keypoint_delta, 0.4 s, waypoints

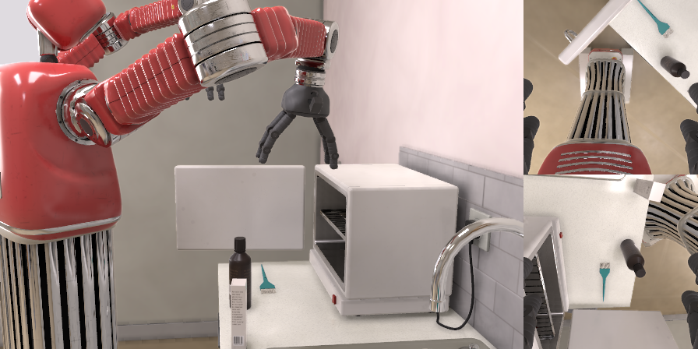R 72 123 983, -13 98 13, -98 -10 -18, 126, tips 18 -74 147, 18 74 147, -18 74 147, -18 -74 147. L -172 -2 1324, 0 100 0, 72 0 -70, 126, tips 18 74 147, 18 -74 147, -18 -74 147, -18 74 147. Camera 506, 0 16 99, 100 0 0

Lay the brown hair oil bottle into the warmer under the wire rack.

R488535511451487578514505443 L500500500
